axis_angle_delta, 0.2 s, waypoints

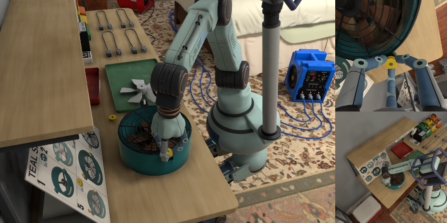R 352 367 120, 0 -1 -100, -50 86 -1, 22, tips 0 -19 146, 16 9 146, -16 10 145. Base. Camera 529 974 772, -22 -75 -62, -96 27 1

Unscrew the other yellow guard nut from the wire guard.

position: 0.1 -0.1 0.1; rotation: 0.00 0.00 1.00 29.0; gripper: 0.7; thumb: 0.0 2.0 -1.1; index: -2.3 -1.7 -1.6; middle: 2.1 -1.5 -1.4
base: 0.0 0.0 0.0
